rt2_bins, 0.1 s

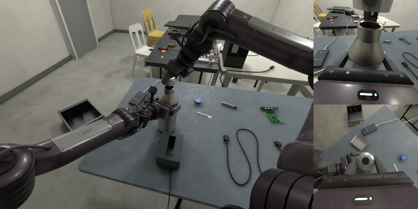R 563 -374 308, 52 10 -85, 19 -98 0, 51. L 564 -374 180, 38 -86 -35, -91 -41 1, 100. Camera 128 -48 633, 65 -39 -65, -52 -85 0

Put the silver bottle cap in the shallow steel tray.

0 139 135 131 128 128 118 163 128 128 128 128 128 128 0
